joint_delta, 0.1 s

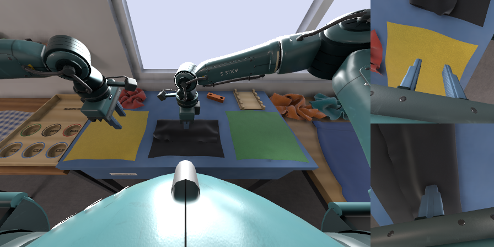R joints 106 12 -113 95 -76 70 -13, 429 -4 829, 1 0 -100, 100 0 1, 0. L joints 123 57 -116 127 -84 78 -24, 387 219 909, 17 1 -99, -99 1 -17, 40. Torso joints 284. Base. Head 0 49. Camera 107 0 1210, 66 0 -75, 0 -100 0

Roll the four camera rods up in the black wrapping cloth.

R496498500488501502491500 B500500500
